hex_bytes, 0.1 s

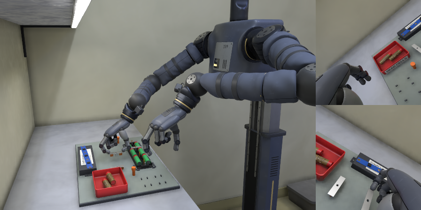R -168 430 984, 6 98 -17, -95 0 -31, 28, tips 16 17 107, 16 76 108, 7 45 64, -10 42 58, -22 41 52. L 10 323 774, 0 100 -1, 95 0 31, 72, tips 15 -4 124, 23 -90 125, 6 -90 125, -10 -40 66, -21 -39 59. Base. Camera 477, 0 23 97, 100 1 0

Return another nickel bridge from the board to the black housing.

80470F7D5800800800DD480080080080080080080080080080080080080080080080080080080080080041E800800800800800800800800800800800800800800800800800800
